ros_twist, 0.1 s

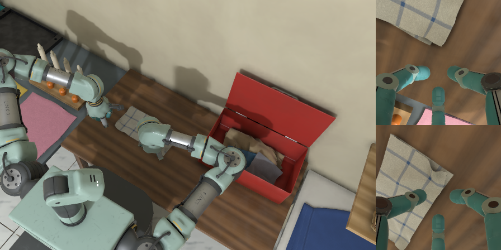R 430 -1 61, 25 5 -97, -97 7 -25, 36, tips 0 -27 147, 22 13 147, -23 13 146. L 431 249 53, 11 -4 -99, -60 -80 -3, 27, tips 0 22 146, 19 -11 147, -18 -10 146. Base. Camera -84 -304 1232, 49 18 -85, 49 -87 10

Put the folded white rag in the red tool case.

right_twist: {linear: {x: 0.077, y: 0.069, z: 0.007}, angular: {x: -0.04, y: 0.24, z: 0.00}}
right_gripper: {position: 0.060}
right_thumb: {thumb_x: 0.000, thumb_y: 0.000, thumb_z: 0.000}
right_index: {index_x: 0.000, index_y: 0.000, index_z: 0.000}
right_middle: {middle_x: 0.000, middle_y: 0.000, middle_z: 0.000}
left_twist: {linear: {x: -0.014, y: 0.057, z: 0.059}, angular: {x: -0.05, y: -0.04, z: -0.14}}
left_gripper: {position: 0.027}
left_thumb: {thumb_x: 0.000, thumb_y: 0.000, thumb_z: 0.000}
left_index: {index_x: 0.000, index_y: 0.000, index_z: 0.000}
left_middle: {middle_x: 0.000, middle_y: 0.000, middle_z: 0.000}
cmd_vel: {linear: {x: 0.000, y: 0.000}, angular: {z: 0.00}}
